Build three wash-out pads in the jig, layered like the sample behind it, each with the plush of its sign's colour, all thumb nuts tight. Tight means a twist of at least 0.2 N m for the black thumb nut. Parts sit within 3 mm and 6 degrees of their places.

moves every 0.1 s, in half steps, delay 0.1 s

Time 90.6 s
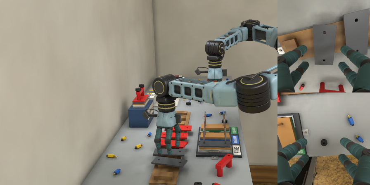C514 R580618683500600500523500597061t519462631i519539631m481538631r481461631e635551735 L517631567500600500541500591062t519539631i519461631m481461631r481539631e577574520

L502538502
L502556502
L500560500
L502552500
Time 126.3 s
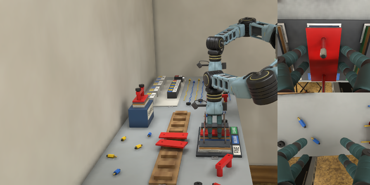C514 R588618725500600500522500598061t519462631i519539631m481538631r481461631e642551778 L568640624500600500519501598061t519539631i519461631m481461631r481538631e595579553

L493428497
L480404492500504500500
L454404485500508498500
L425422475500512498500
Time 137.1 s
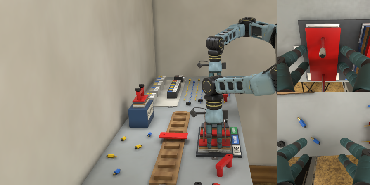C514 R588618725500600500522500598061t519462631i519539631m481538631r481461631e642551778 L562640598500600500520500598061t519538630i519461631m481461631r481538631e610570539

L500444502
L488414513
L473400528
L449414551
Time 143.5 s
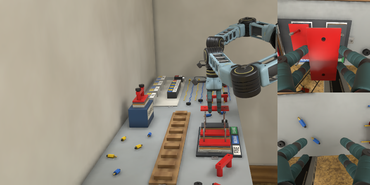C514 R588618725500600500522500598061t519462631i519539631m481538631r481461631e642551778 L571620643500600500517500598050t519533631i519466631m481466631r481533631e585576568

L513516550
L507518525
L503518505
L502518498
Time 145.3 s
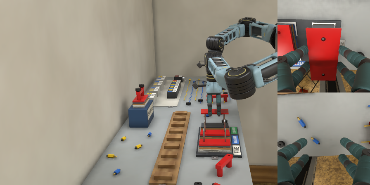C514 R588618725500600500522500598061t519462631i519539631m481538631r481461631e642551778 L572626652500600500518500598050t519533631i519466631m481466631r481533631e582580576

L502512498
hold
L502504498
hold
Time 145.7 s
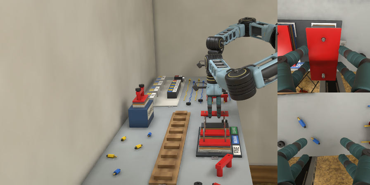C514 R588618725500600500522500598061t519462631i519539631m481538631r481461631e642551778 L572628652500600500518500598050t519533631i519466631m481466631r481533631e582581576

hold
hold
L502518498
L502538498
L502552500
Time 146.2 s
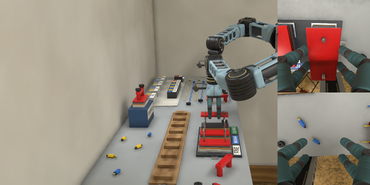C514 R588618725500600500522500598061t519462631i519539631m481538631r481461631e642551778 L572630652500600500518500598050t519533631i519466631m481466631r481533631e583581576

L502552500
L502542500
L502532498
hold
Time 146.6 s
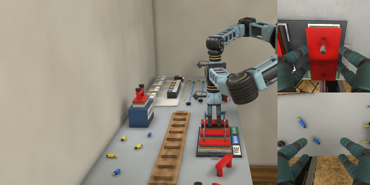C514 R588618725500600500522500598061t519462631i519539631m481538631r481461631e642551778 L572639652500600500518500598050t519533631i519466631m481466631r481533631e584584576

hold
L502502498
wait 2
Lt500491499i500516497m500516497r500485497
Lt500497499i500505499m500505499r500495499
Lt500501500i500499500m500499500r500501500
Lt500503500i500497500m500497500r500503500
Lt500505500i500495500m500495500r500505500
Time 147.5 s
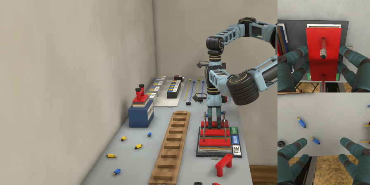C514 R588618725500600500522500598061t519462631i519539631m481538631r481461631e642551778 L572640652500600500518500598053t519534631i519465631m481465631r481534631e584585576

Lt500504500
Li500498500m500497500
Lm500499500
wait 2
L502494500
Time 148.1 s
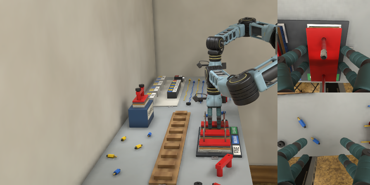C514 R588618725500600500522500598061t519462631i519539631m481538631r481461631e642551778 L572640652500600500518500598061t519538631i519461631m481461631r481539631e584585576

L502470500
L504440501
L512408510502490500500
L525394521500480500500
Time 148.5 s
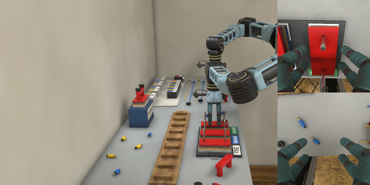C514 R588618725500600500522500598061t519462631i519539631m481538631r481461631e642551778 L572634652499600500518500598061t519538631i519461631m481461631r481539631e584583576

L538412533500468500500
L543444540500464498500e479472545
L533474530500472498500
L517490515
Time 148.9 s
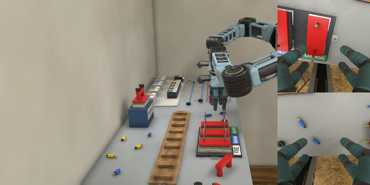C514 R588618725500600500522500598061t519462631i519539631m481538631r481461631e642551778 L578621658499600500500500600061t519538631i519461631m481461631r481539631e580579581

L507498503500494500500
hold
L502500498
hold
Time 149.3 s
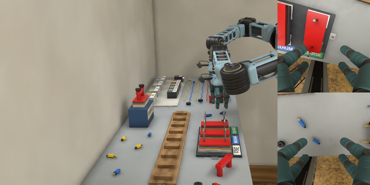C514 R588618725500600500522500598061t519462631i519539631m481538631r481461631e642551778 L580620659500600500495500600061t519538631i519461631m481461631r481539631e579577583

B500496500
B500489500
B500481500
B500473500
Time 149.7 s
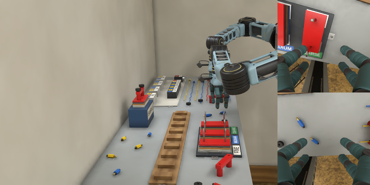C514 R588618727500600500522500598061t519462631i519539631m481538631r481461631e643551780 L580620661500600500495500600061t519538631i519461631m481461631r481539631e580577585

B500465500
B500457500
B500451500
B501446500
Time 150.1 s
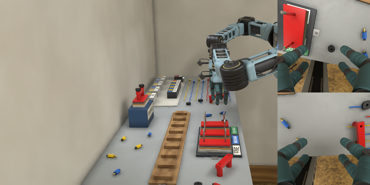C514 R591618742500600500522500598061t519462631i519539631m481538631r481461631e645551793 L583620676500600500495500600061t519538631i519461631m481461631r481539631e582577598

B501442500
B500438500
B500435500
B500433500
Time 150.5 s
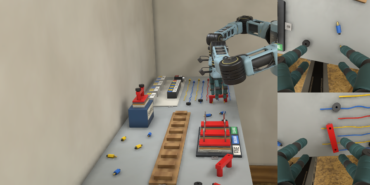C514 R595618767500600500522500598061t519462631i519539631m481538631r481461631e649551816 L587620700500600500495500600061t519538631i519461631m481461631r481539631e586577621

B500432499
B500432499
B501433500
B501436500
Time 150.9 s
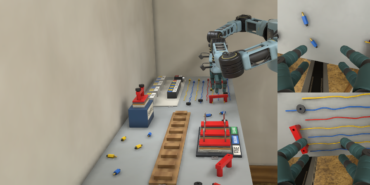C514 R600618795500600500522500598061t519462631i519539631m481538631r481461631e654551844 L592620728500600500495500600061t519538631i519461631m481461631r481539631e591577649

B500439500
B500443500
B500448500
B500455500
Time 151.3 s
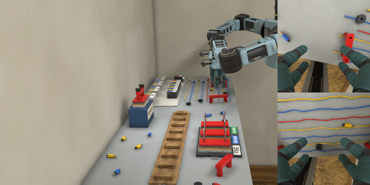C514 R605618819500600500522500598061t519462631i519539631m481538631r481461631e659551869 L596620753500600500495500600061t519538631i519461631m481461631r481539631e596577674

B500461500
B500468500
B500475500
B500484500
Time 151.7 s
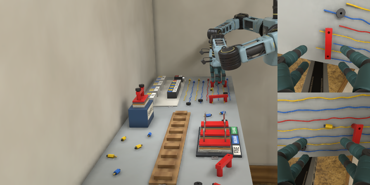C514 R607618834500600500522500598061t519462631i519539631m481538631r481461631e661551885 L599620768500600500495500600061t519538631i519461631m481461631r481539631e599577690

B501492500
hold
hold
hold
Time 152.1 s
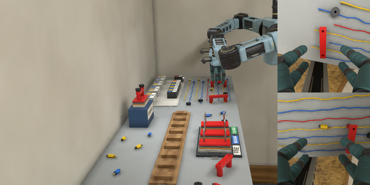C514 R608618837500600500522500598061t519462631i519539631m481538631r481461631e662551890 L599620771500600500495500600061t519538631i519461631m481461631r481539631e599577695

hold
hold
hold
hold
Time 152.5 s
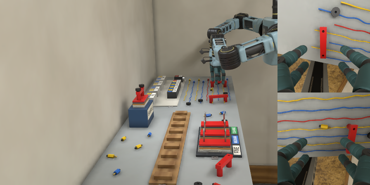C514 R608618837500600500522500598061t519462631i519539631m481538631r481461631e662551890 L599620771500600500495500600061t519538631i519461631m481461631r481539631e599577695

hold
L501528496t500491500i500509500m500508500r500491500
L501560496t500488500i500512500m500512500r500488500
L503588495t500488500i500512500m500512500r500488500
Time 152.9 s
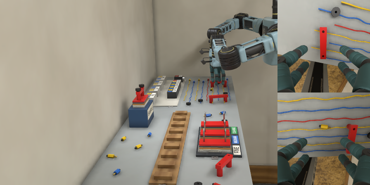C514 R608618837500600500522500598061t519462631i519539631m481538631r481461631e662551890 L599622771500600500495500600054t519535631i519464631m481464631r481536631e599577695

L503594493t500490500i500511500m500512500r500489500
L503582495t500497499i500505499m500505499r500495499
L501562496t500496500i500504500m500504500r500496500
L502536498t500497500i500505499m500506499r500495499
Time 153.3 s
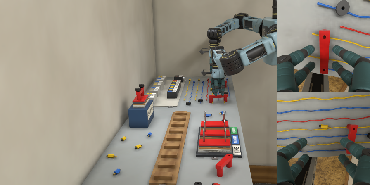C514 R608618837500600500522500598061t519462631i519539631m481538631r481461631e662551890 L599638770500600500495500600032t519524630i519475631m481475631r481524631e602583694

Lt500492498i500512497m500513497r500488497
Lt500499500i500503500m500503500r500497500
Li500499501m500498501r500501501
Li500495502r500505502
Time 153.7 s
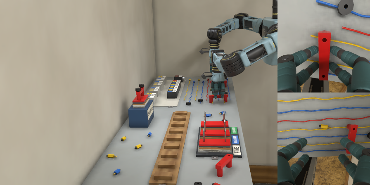C514 R608618837500600500522500598061t519462631i519539631m481538631r481461631e662551890 L599641770500600500495500600021t519519630i519482629m481482630r481518630e602585693

R505498503t500506500i500494500m500494500r500506500 Lt500497501i500502501m500503501r500498501
R514500528t500512500i500488500m500488500r500512500 Lm500504500
R528504557t500512500i500488500m500488500r500512500 Lm500505500r500495500
R543514589t500504500i500496500m500496500r500504500 Lt500495500i500505500m500505500r500495500
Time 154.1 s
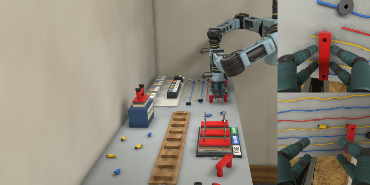C514 R609618840500600500522500598047t519469631i519532631m481532631r481468631e664551890 L599641770500600500495500600020t519518631i519482631m481482631r481518631e602585693

R551526606t500505499i500492498m500492498r500508498 Lt500495500i500505500m500505500r500495500
R544542593t500503500i500496500m500496500r500505500 Lt500499500i500501500m500501500r500499500
R532550565t500506499i500491498m500491498r500509498 Lt500494497i500510496m500511496r500489496
R515540532t500511497i500483495m500483495r500517495 Lt500488494i500520490m500520490r500480490
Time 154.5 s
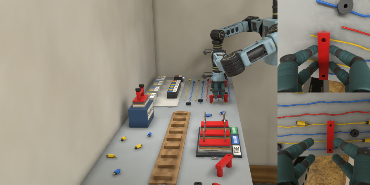C514 R616623856499600499522501598034t519475630i519525630m481525630r481475630e681557894 L599641770500600500495500600017t519517632i519483632m481483632r481517632e602585693

Rt500502500i500496500m500496500r500504500 L499498494t500483492i500526487m500526486r500474487
Rt500498502i500504502m500504502r500496502 L499478484500502500500
L495456466i500524488
Rt500497501 L490440435500506500500t500485494
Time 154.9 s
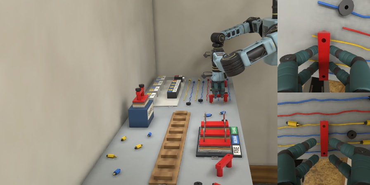C514 R617627859500600500522500598026t519478631i519520630m481520630r481481630e684559894 L599639769500600500496500600014t519515630i519485631m481485631r481515631e602585693

R504498497 L482440406500508500500
Ri500501500 L478448384500510500500
L476454374500512500500
L475458372500512500500
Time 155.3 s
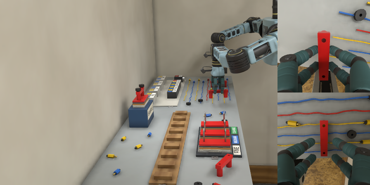C514 R617627859500600500522500598031t519476631i519524631m481524631r481476631e684559894 L596630753499600501501499600014t519515630i519485631m481485631r481515631e605579679

L477460372498512498500
L477460372498510498500
L477460372498512498500
L477460372498512500500
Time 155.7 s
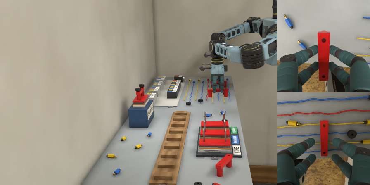C514 R617627859500600500522500598031t519476631i519524631m481524631r481476631e684559894 L591623732500600501507499600014t519515630i519485631m481485631r481515631e616572661

L475460372498512500500
L475458372500510500500
L476460376500510500500
L482466393498510500500
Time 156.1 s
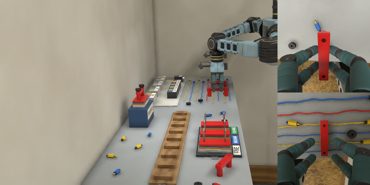C514 R617627859500600500522500598031t519476631i519524631m481524631r481476631e684559894 L587616710500600501514499599014t519515630i519485631m481485631r481515631e631564649

L487474417498508500500
L492484451
hold
hold
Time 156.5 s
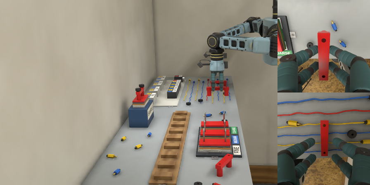C514 R617627859500600500522500598031t519476631i519524631m481524631r481476631e684559894 L584612696500600501519499598014t519515630i519485631m481485631r481515631e641560645

L502498500
hold
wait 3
R502500498
hold
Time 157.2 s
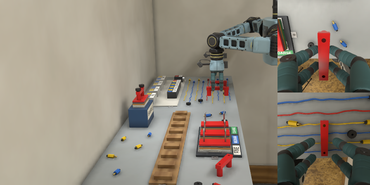C514 R617627859500600500522500598031t519476631i519524631m481524631r481476631e684559894 L584611696500600500519500598014t519515630i519485631m481485631r481515631e641560644

hold
hold
R502518502i500499500m500499500r500502500
R503540504t500505499i500492498m500492498r500508498
R503558504t500501500i500499500m500499500r500501500
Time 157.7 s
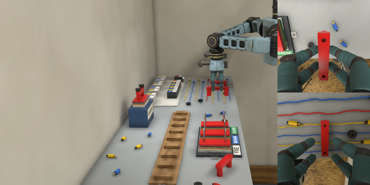C514 R617628858500600500522500598031t519476631i519524631m481524631r481476631e684559894 L584611696500600500519500598014t519515630i519485631m481485631r481515631e641560644

R503562504t500506498i500491497m500491497r500509497
R502552502500500500500t500499501i500502501m500502501r500498501
R504540501
R504522499
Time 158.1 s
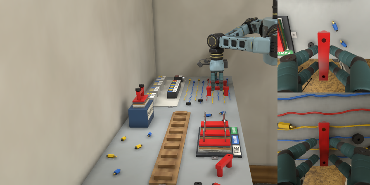C514 R617638859500600500522500598021t519481630i519518630m481518630r481482630e681560894 L584611696500600500519500598014t519515630i519485631m481485631r481515631e641560644

R502510500t500499500
Ri500501500
Rm500501500r500499500
hold
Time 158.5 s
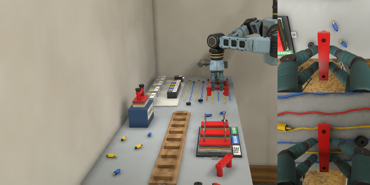C514 R617641859500600500522500597028t519478631i519522631m481522631r481478631e681560894 L584611696500600500519500598014t519515630i519485631m481485631r481515631e641560644

Rt500505500i500495500m500494500r500506500
Rm500494500r500506500
Ri500495500
Rt500505500i500495500m500494500r500506500
Rt500505500i500495500m500499500r500501500
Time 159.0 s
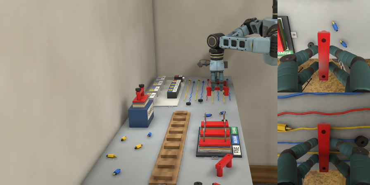C514 R617641859500600500522500598018t519483631i519517631m481517632r481483632e681560894 L584611696500600500519500598014t519515630i519485631m481485631r481515631e641560644

Rt500501500i500498499m500498499r500503499
Rt500506497i500489495m500488495r500512495
Rt500512494i500479490m500478490r500522490
Rt500516492i500474487m500473486r500527486
Rm500474487r500526487
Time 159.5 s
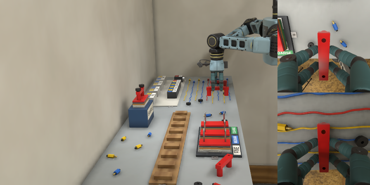C514 R617641859500600500522500597015t519485631i519516631m481516631r481485631e681560894 L584611696500600500519500598014t519515630i519485631m481485631r481515631e641560644

hold
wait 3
R502494498
R499476486
R494456471
